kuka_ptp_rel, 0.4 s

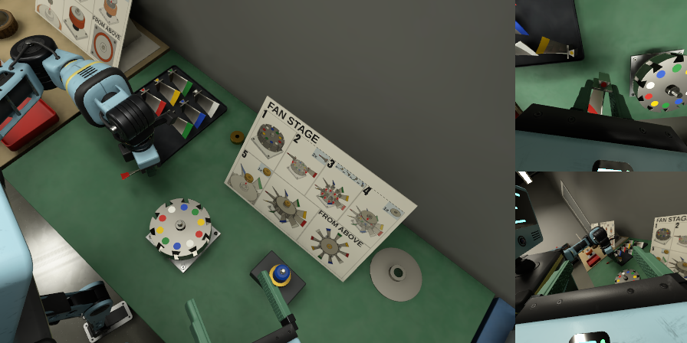R joints 67 46 -4 115 -53 72 -9, 418 -196 1265, 6 100 -7, 95 -8 -32, 110. L joints 99 49 -71 123 -92 103 71, 407 207 988, -1 1 -100, -2 -100 -1, 31. Torso joints 443. Base. Camera 369 -263 1828, 29 35 -89, 86 -50 9

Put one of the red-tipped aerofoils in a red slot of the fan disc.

L: PTP_REL {A1 3.74, A2 -9.48, A3 -5.43, A4 3.59, A5 0.91, A6 -2.03, A7 -22.12}
L: GRIP(0.4)
